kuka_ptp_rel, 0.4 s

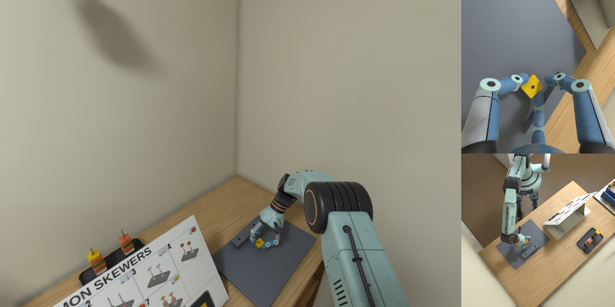R joints 14 58 64 28 72 -73, 590 -33 57, -14 48 -87, 71 65 25, 32, tips 0 -26 146, 18 11 144, -21 14 146. Torso joints 317. Base. Camera 58 190 738, 87 -19 -47, -21 -98 0

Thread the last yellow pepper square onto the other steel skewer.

PTP_REL {A1 -5.67, A2 -2.45, A3 -2.34, A4 1.31, A5 -2.99, A6 14.93}
GRIP(29.7)
SET_thumb({thumb_x 0.0, thumb_y -0.4, thumb_z 1.2})
SET_index({index_x 1.5, index_y 0.3, index_z 1.5})
SET_middle({middle_x -1.4, middle_y -0.3, middle_z 1.8})
